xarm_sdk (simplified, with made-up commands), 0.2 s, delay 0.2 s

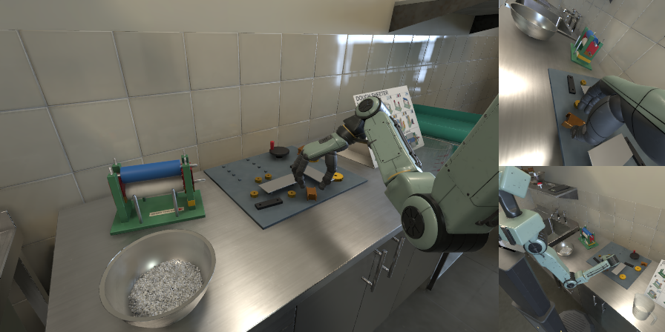R 453 -254 60, 5 8 -100, 86 50 9, 40, tips 20 27 149, 27 86 150, 5 86 150, -16 87 146. Base. Camera 209 378 448, 55 -71 -45, -79 -61 -2
arm.set_servo_cartesian([453.0, -254.0, 59.8, 175.1, -2.3, 120.3])
arm.set_gripper_position(296)
arm.move_thumb(19.8, 26.7, 148.6)
arm.move_index(27.2, 85.8, 150.1)
arm.move_middle(5.2, 86.0, 149.7)
arm.move_ring(-16.2, 86.8, 145.7)
base.move(0.0, 0.0, 0.0)

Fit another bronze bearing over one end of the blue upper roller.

arm.set_servo_cartesian([454.1, -253.7, 36.4, 175.1, -2.2, 120.3])
arm.set_gripper_position(298)
arm.move_thumb(19.6, 26.0, 148.7)
arm.move_index(27.2, 85.9, 149.7)
arm.move_middle(5.2, 85.6, 149.7)
arm.move_ring(-16.3, 87.6, 145.7)
